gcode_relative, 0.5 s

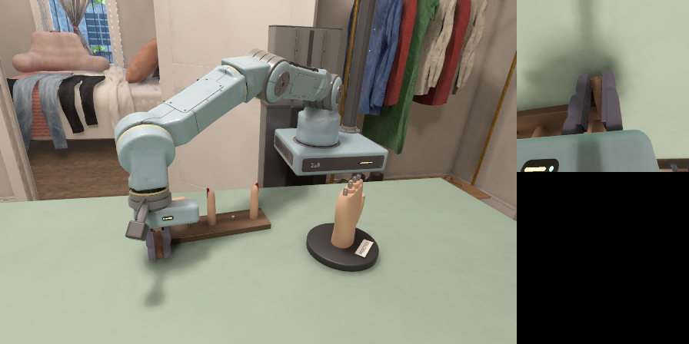R 586 -509 819, 14 1 -99, 12 -99 1, 13. Camera 1066 -439 1178, -89 21 -40, 21 98 4

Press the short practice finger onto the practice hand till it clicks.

G91 G1 X4.9 Y1.5 Z5.5 A-0.2 B-2.4 C-3.8 S0.0
